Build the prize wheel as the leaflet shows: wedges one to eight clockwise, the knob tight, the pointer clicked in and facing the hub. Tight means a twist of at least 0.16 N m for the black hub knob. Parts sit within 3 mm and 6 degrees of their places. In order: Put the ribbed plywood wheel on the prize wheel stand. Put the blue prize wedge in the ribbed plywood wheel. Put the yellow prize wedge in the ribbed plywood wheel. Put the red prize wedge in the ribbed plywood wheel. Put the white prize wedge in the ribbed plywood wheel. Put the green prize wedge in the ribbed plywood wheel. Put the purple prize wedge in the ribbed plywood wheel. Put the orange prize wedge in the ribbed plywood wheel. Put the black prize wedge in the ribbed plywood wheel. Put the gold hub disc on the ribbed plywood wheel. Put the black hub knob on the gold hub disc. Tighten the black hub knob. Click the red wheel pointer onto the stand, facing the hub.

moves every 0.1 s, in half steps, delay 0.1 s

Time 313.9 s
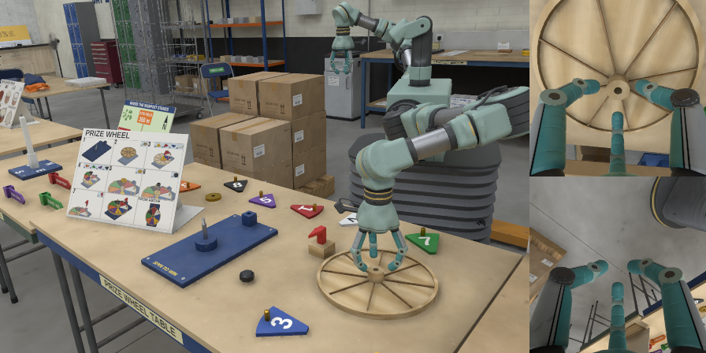C520 R587564751500600500447500415030t500477647i520512647m480512647e649535735 L560632470500600500506500600054t500535647i530482646m470482646e627552473

L502534499t500487500i490506500m510506500
L502540500i490506500m510506500e496528491
L502530500t500492497i490506497m510506497
L502516499t500483492i480512489m520512489
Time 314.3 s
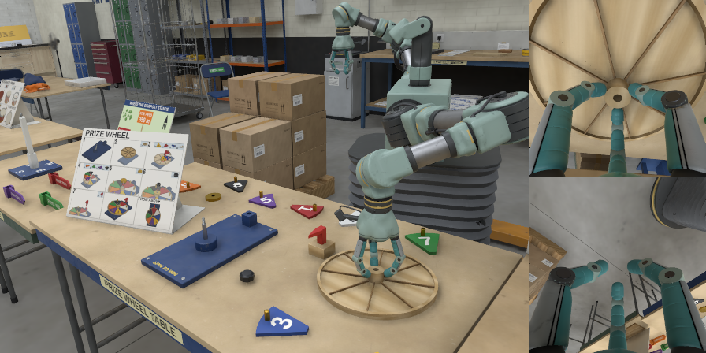C520 R587564751500600500447500415030t500477647i520512647m480512647e649535735 L560638470500600500506500600033t500524647i521488647m479488647e626555472

L502506499t500489495i487508493m512507493
Lt500488495i485509493m514508493
Lt500481491i477513487m522512488
Lt500478489i473515483m526514484
hold
Li473516483
L500498498
L500486498
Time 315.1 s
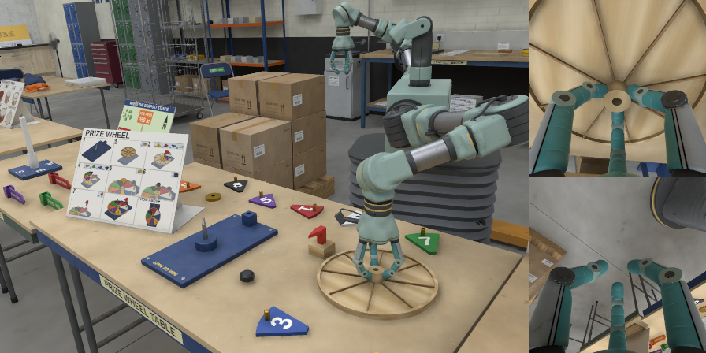C520 R587564752500600500447500415030t500477647i520512647m480512647e649535735 L560639470500600500506500600028t500522645i520489645m482490645e626557472

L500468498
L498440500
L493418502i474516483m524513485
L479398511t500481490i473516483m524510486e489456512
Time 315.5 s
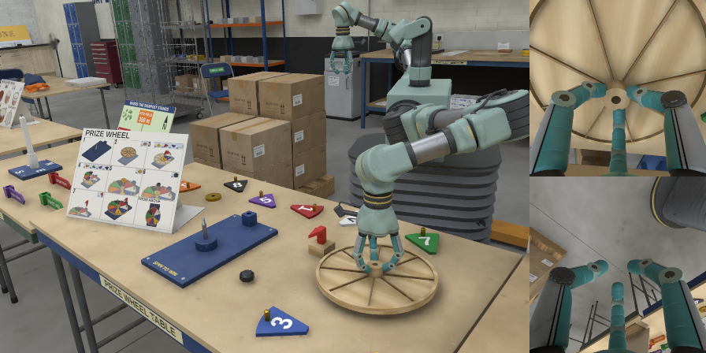C520 R587564751500600500447500415030t500477647i520512647m480512647e649535735 L559631470500600500506500600027t500520645i521488646m481493644e627551473

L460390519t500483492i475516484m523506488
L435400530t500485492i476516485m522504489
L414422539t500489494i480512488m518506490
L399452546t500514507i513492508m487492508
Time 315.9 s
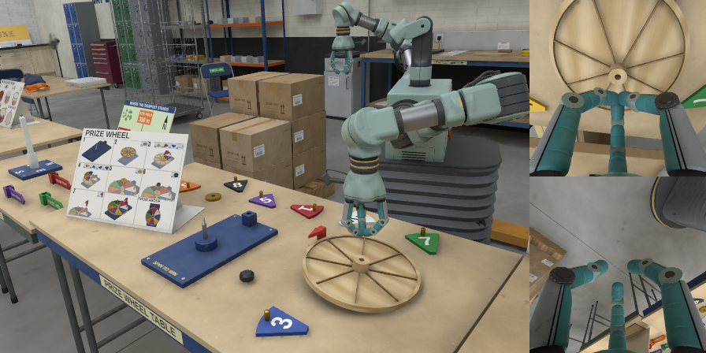C520 R587564752500600500447500415030t500477647i520512647m480512647e649535735 L551614474500600499506501600000t500508639i506498638m495497638e622545474

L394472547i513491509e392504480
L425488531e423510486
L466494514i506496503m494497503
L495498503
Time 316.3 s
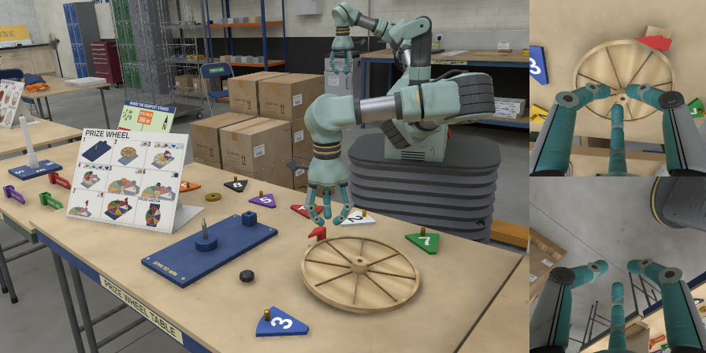C520 R587564751500600500447500415030t500477647i520512647m480512647e649535735 L534609481501600500506500600026t500522646i518490646m483490646e604543472

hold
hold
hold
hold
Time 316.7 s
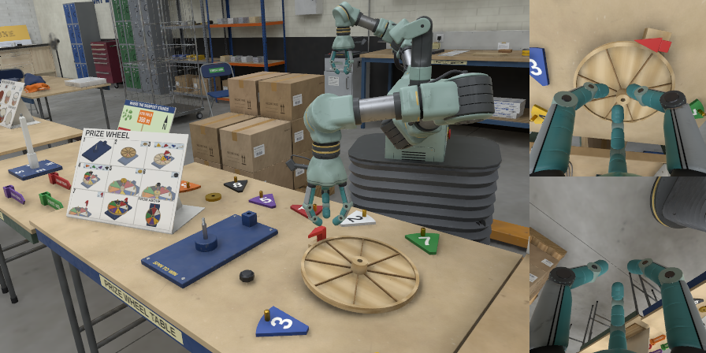C520 R587564751500600500447500415030t500477647i520512647m480512647e649535735 L534609481500600500506500600028t500522646i519489647m481489646e603544471

hold
L512490495t500503500i502499500m497498500
L523484489501500502500t500511500i510495500m490494500
L541482483503500503500t500512500i511494500m489493500
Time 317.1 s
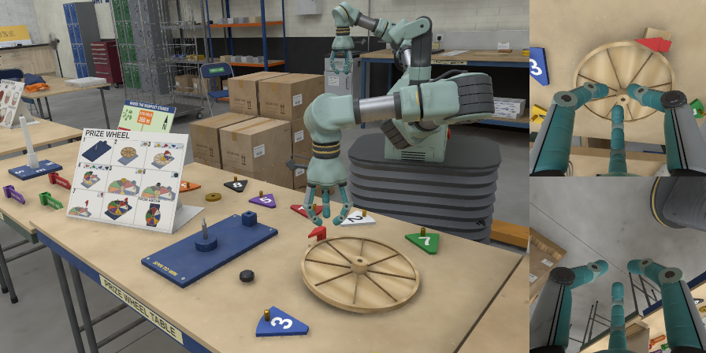C520 R587564751500600500447500415030t500477647i520512647m480512647e649535735 L535608481500600500506500600030t500524646i520488647m480489646e604543472

L555490476505500505500m491495500
L569508469507500506500t500504500
L573528468509500506500
L560556471509500506500e566542499
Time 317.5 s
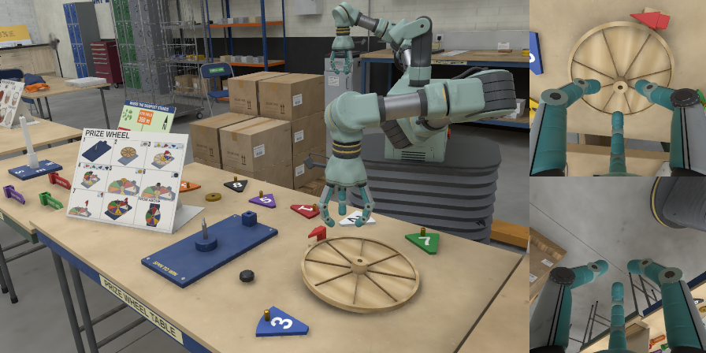C520 R587564751500600500447500415030t500477647i520512647m480512647e649535735 L546609476496600504506496600053t500535647i530483647m470483646e619544474

L542574479509500506500e547554493
L523578489507500506500e527554490
L512570495e513542491
L507554498501498502500e508534492
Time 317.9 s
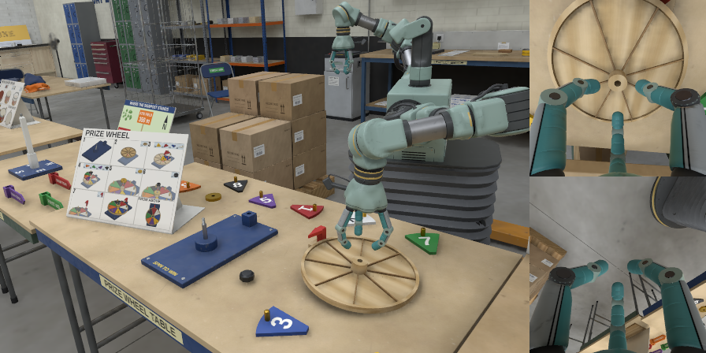C520 R587564751500600500447500415030t500477647i520512647m480512647e649535735 L552621473493599509506492599054t500535647i530483647m470483646e625552473

L504538499
L504520499502500500500
hold
hold
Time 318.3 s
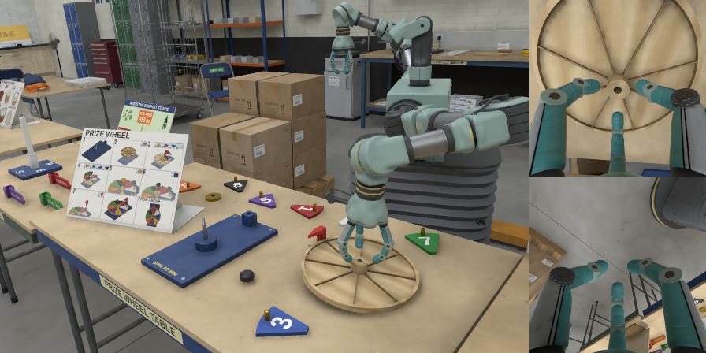C520 R587564751500600500447500415030t500477647i520512647m480512647e649535735 L552628473492599510506491599054t500535647i530483647m470483646e626557471

hold
L500516502t500492500i492504500m507504500
L497534503t500488500i489506500m510506500
L497540503t500489500m510506500
L498532501t500493498i490506497m510506497
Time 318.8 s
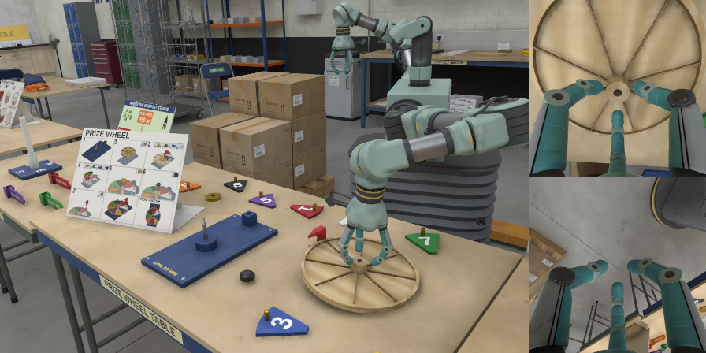C520 R587564751500600500447500415030t500477647i520512647m480512647e649535735 L552631473492599510506491599042t500528647i525486647m474485647e625558471

L500518502498500501500t500483493i479512489m521512489
Lt500482491i478513487m522512487
Lt500481491i478513487m522512487
Lt500481491i476514486m523513487
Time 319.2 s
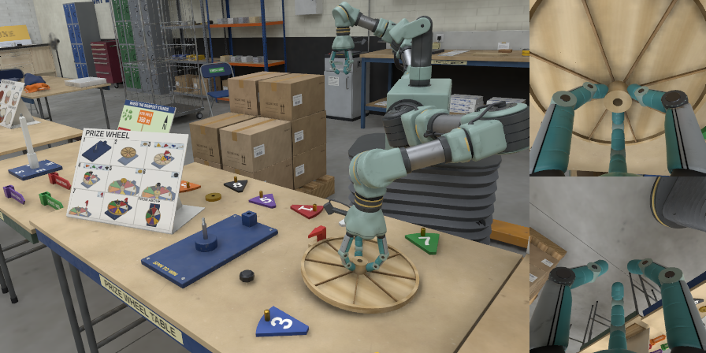C520 R587564752500600500447500415030t500477647i520512647m480512647e649535735 L552635474492599509506492599028t500522645i519489645m481489645e624560470

Lt500480490i475515484m525513485
Li475516484m525514485
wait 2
L503500495
L507496489
L512494482499500498500
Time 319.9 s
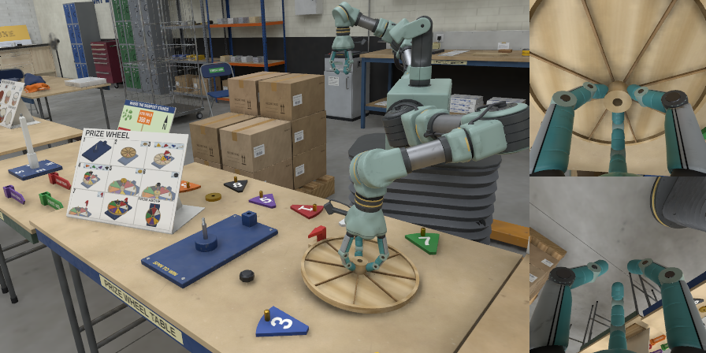C520 R587564752500600500447500415030t500477647i520512647m480512647e649535735 L552635473492599509506492599028t500522645i519489645m481490645e625560470

L515488479495500495500t500481491i477514486m523511487
L517478479492500492500t500485493i481512489m519509490
L515466481490500491500t500483492i478514487m521511488
L513452487490500491500t500481490i475515484m524513486e496464509
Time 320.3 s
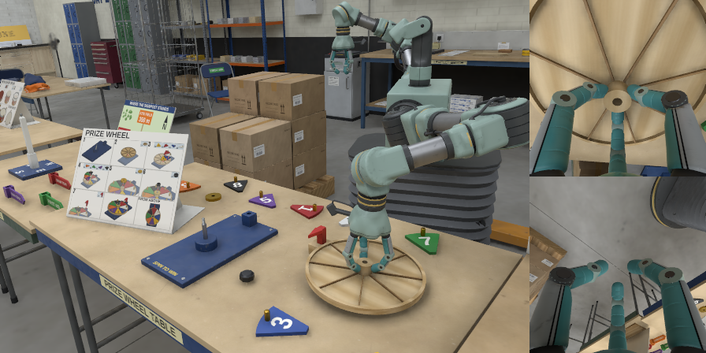C520 R587564751500600500447500415030t500477647i520512647m480512647e649535735 L554633470495600505506495600028t500522645i519489645m481489645e625557471

L509440490490500491500t500479490i474516483m525514485e495460511
L505430495
L502428499
L501436502
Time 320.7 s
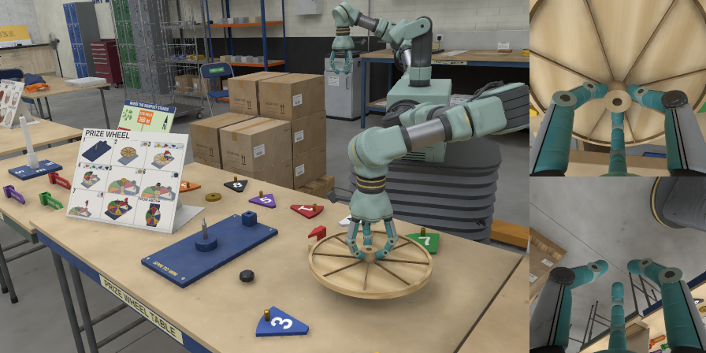C520 R587564751500600500447500415030t500477647i520512647m480512647e649535735 L556621468500600500506500600028t500522645i519489645m481489645e624548474

L499450504
L499470504t500480490i475516484m524513486
hold
hold
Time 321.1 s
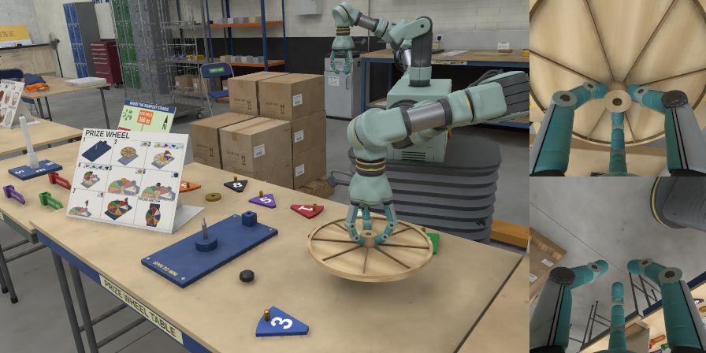C520 R587564751500600500447500415030t500477647i520512647m480512647e649535735 L555615469500600500506500600028t500522645i519489645m481489645e624544475

hold
L493486502
L481476510
L460472519i475515484m523512486
L442476529500502502500e446498487
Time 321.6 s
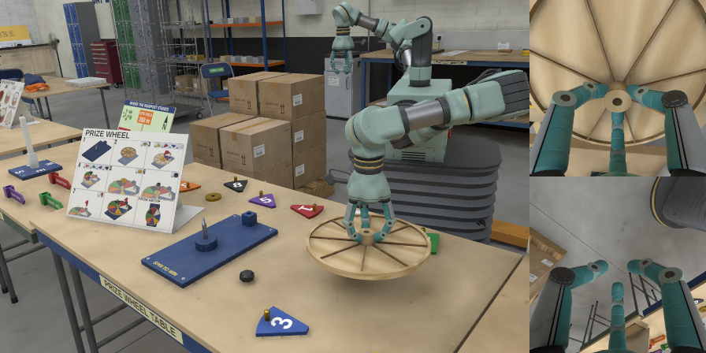C520 R587564751500600500447500415030t500477647i520512647m480512647e649535735 L553613470500600500506500600028t500522645i519489645m481489645e621543475

L421480539e424504482
L407482544500502500500e408504482
L400486548500502500500e395510483
L398488549
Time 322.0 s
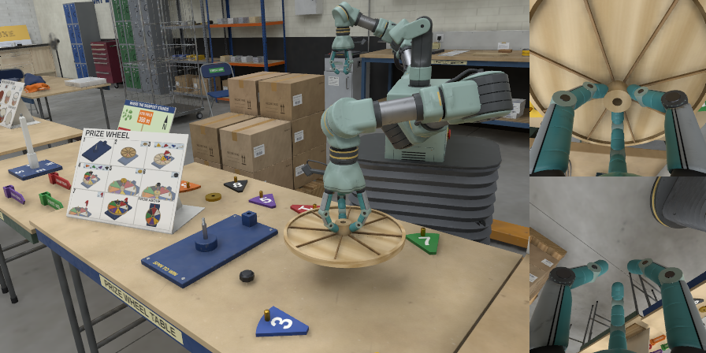C520 R587564751500600500447500415030t500477647i520512647m480512647e649535735 L538610477500600500507500600028t500522645i519489645m481489645e605544472

L397492551500502502500
L398492549500502502500
L399494552
L400494550500502502500
